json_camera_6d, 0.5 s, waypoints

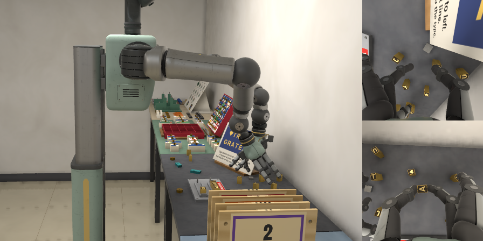R 337 211 1735, 48 85 21, 21 13 -97, 14, tips 0 -18 145, 23 78 145, 0 15 146, -23 87 142. L 315 207 1878, -8 98 17, 92 1 40, 38, tips 0 29 145, 23 -103 129, 0 -27 146, -23 -100 132. Base. Camera 611, 2 -98 -19
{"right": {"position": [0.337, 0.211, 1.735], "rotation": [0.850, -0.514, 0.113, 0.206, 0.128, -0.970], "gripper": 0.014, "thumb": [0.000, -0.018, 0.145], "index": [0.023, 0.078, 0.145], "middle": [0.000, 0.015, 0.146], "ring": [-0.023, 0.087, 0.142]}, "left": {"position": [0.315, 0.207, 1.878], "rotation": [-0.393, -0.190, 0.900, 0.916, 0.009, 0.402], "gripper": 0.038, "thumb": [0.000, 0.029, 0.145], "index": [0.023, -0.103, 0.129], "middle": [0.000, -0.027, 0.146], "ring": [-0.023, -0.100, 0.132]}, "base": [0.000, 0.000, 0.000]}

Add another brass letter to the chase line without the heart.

{"right": {"position": [0.227, 0.211, 1.721], "rotation": [0.822, -0.409, -0.396, -0.408, 0.062, -0.911], "gripper": 0.000, "thumb": [0.000, -0.006, 0.140], "index": [0.023, 0.078, 0.145], "middle": [0.000, -0.003, 0.138], "ring": [-0.023, 0.089, 0.140]}, "left": {"position": [0.353, 0.213, 1.887], "rotation": [-0.436, -0.186, 0.881, 0.896, -0.003, 0.443], "gripper": 0.037, "thumb": [0.000, 0.028, 0.145], "index": [0.023, -0.103, 0.129], "middle": [0.000, -0.027, 0.146], "ring": [-0.023, -0.103, 0.128]}, "base": [0.000, 0.000, 0.000]}
